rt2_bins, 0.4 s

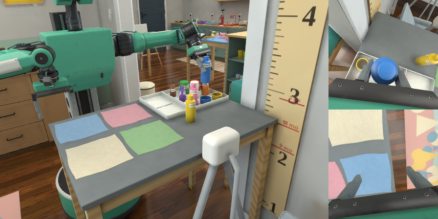R 450 -218 131, 0 0 -100, 0 -100 0, 110. L 534 472 184, 57 9 -82, 17 -99 1, 47. Base. Camera 1374 -317 489, -77 49 -41, 55 83 -5

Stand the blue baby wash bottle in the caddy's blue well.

0 128 128 128 128 128 128 0 127 129 89 128 128 128 171 128 128 128
